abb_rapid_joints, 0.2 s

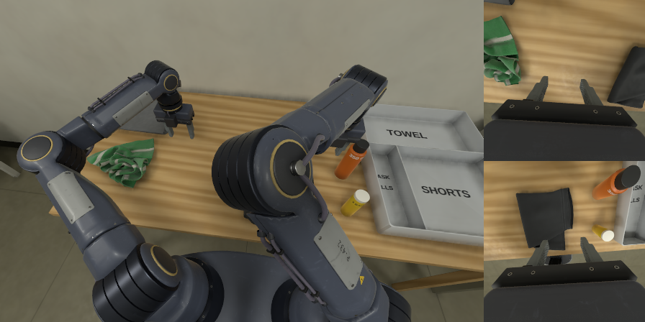R joints -67 63 -98 100 -131 -76 144, 455 -169 292, 10 0 -100, 1 -100 1, 64. L joints 47 64 84 84 -80 98 34, 525 292 210, 0 0 -100, 1 -100 0, 64. Torso joints 578. Base. Head 8 55. Camera 45 11 781, 57 8 -82, 14 -99 0
T_ROB_R: MoveAbsJ [-66.7,63.1,-97.7,100.4,-131.1,-75.6,144.1], vmax, fine, tool0;
T_ROB_R: g_MoveTo 63.7;
T_ROB_L: MoveAbsJ [47.4,64.2,83.6,83.8,-80.1,98.1,33.9], vmax, fine, tool0;
T_ROB_L: g_MoveTo 64.0;
Set_torso [577.8];
Set_base [0.0,0.0,0.0];
Set_head [8.0,54.9];

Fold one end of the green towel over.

T_ROB_R: MoveAbsJ [-66.8,63.2,-97.6,100.3,-131.1,-75.7,144.2], vmax, fine, tool0;
T_ROB_L: MoveAbsJ [47.4,64.2,83.6,83.8,-80.1,98.1,33.8], vmax, fine, tool0;
Set_base [1.0,10.0,0.4];
Set_head [7.8,55.0];
